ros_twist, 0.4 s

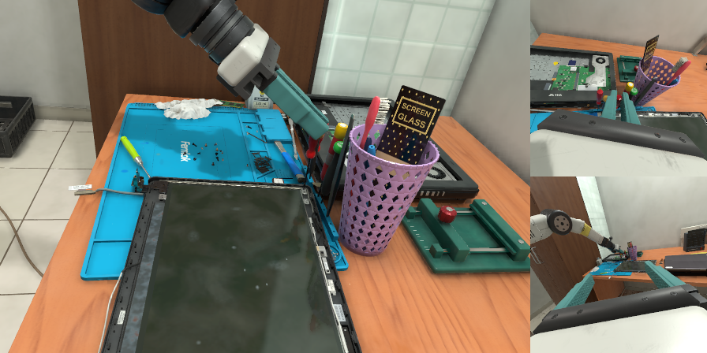R 562 -24 256, 30 95 -7, 95 -30 1, 110. L 805 686 116, 66 43 -61, 54 -84 0, 11. Camera 1041 243 343, -48 69 -54, 77 62 12

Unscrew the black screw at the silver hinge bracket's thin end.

right_twist: {linear: {x: 0.000, y: 0.000, z: 0.000}, angular: {x: 0.00, y: 0.00, z: 0.00}}
right_gripper: {position: 0.110}
left_twist: {linear: {x: -0.002, y: 0.000, z: -0.002}, angular: {x: 0.00, y: 0.00, z: 0.66}}
left_gripper: {position: 0.000}
